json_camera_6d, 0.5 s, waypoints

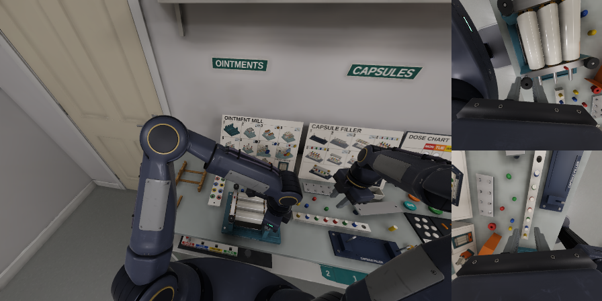R 414 185 577, 0 72 69, 8 69 -72, 31. L 155 257 553, 0 72 69, 50 -60 62, 24. Base. Camera 707, 0 -72 -69
{"right": {"position": [0.414, 0.185, 0.577], "rotation": [0.997, -0.053, 0.060, 0.079, 0.691, -0.718], "gripper": 0.031}, "left": {"position": [0.155, 0.257, 0.553], "rotation": [-0.866, -0.346, 0.360, 0.499, -0.601, 0.624], "gripper": 0.024}, "base": [0.000, 0.000, 0.000]}

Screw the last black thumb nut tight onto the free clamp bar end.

{"right": {"position": [0.414, 0.185, 0.576], "rotation": [0.997, -0.053, 0.059, 0.079, 0.691, -0.719], "gripper": 0.031}, "left": {"position": [0.155, 0.265, 0.561], "rotation": [-0.866, -0.346, 0.361, 0.500, -0.601, 0.623], "gripper": 0.000}, "base": [0.000, 0.000, 0.000]}
